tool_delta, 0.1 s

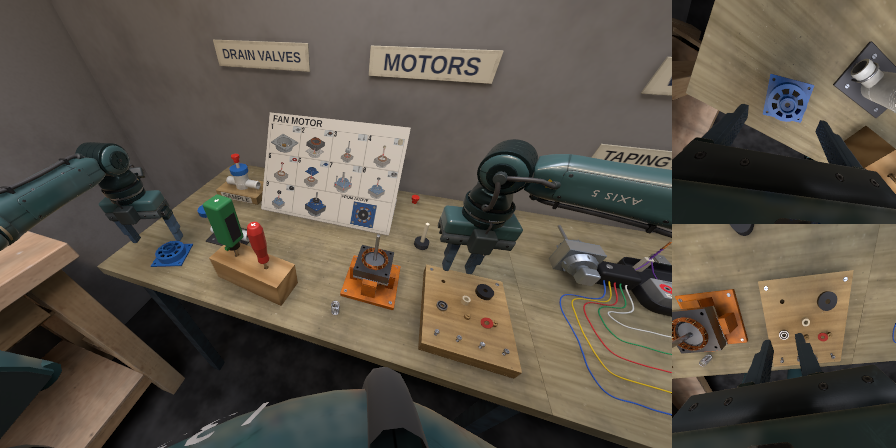R 236 377 311, 0 100 0, 98 0 -18, 32. L -447 434 450, 1 100 1, 100 -1 6, 95. Base. Head 10 41. Camera 512, 0 66 75, 100 0 0

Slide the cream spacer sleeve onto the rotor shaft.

R494532532500500497500 L500500499 B500500500
